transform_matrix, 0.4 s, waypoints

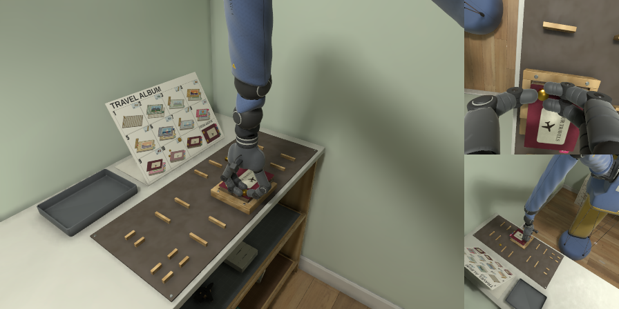R 525 -681 43, 0 0 -100, 96 -27 1, 8, tips 0 -18 159, 15 13 160, -15 13 159. Base. Camera 358 16 633, 24 -81 -53, -96 -29 0
matrix: 0.271 0.963 0.004 0.525 0.963 -0.271 -0.003 -0.681 -0.002 0.005 -1.000 0.043; gripper: 0.008; thumb: 0.000 -0.018 0.159; index: 0.015 0.013 0.160; middle: -0.015 0.013 0.159
base: 0.000 0.000 0.000

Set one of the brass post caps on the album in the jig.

matrix: 0.254 0.967 0.006 0.524 0.967 -0.254 -0.004 -0.683 -0.002 0.007 -1.000 0.043; gripper: 0.016; thumb: 0.000 -0.021 0.159; index: 0.015 0.017 0.160; middle: -0.015 0.018 0.159
